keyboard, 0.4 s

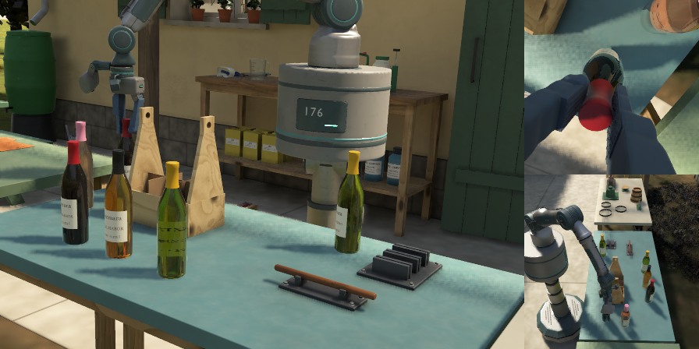R -381 305 1761, 0 100 0, -94 0 35, 25. Base. Camera 514, 1 23 97, 100 -4 0

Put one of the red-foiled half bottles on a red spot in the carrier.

> d3 r31 s1 q2 x25
